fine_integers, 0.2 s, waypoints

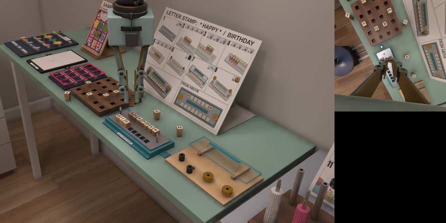R 815 -176 107, 0 1 -100, 84 -54 0, 16. Camera 269 -940 615, 57 64 -52, 76 -65 4
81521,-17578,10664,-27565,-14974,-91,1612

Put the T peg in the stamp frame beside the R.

79806,-19786,10664,-24888,-19105,56,1167
